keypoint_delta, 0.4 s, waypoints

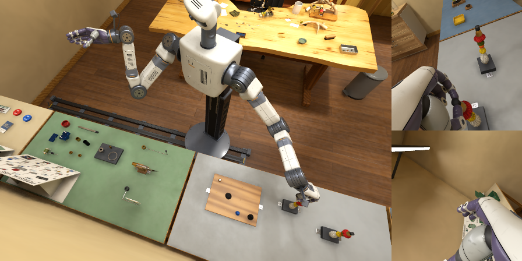R -552 563 792, -59 -11 -80, -80 -2 60, 96, tips 15 -12 123, 21 106 124, 4 106 125, -13 107 122, -28 104 102. L 508 1017 167, -1 97 -24, -100 0 6, 2, tips 17 -34 106, 19 -58 108, 7 -45 63, -10 -43 56, -22 -42 51. Base. Camera 1186, -2 87 49, 100 2 0

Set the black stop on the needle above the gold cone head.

R500500500 L500503500495499500504499499t500504501i499496500m500500500r500500500l501501501 B500499500
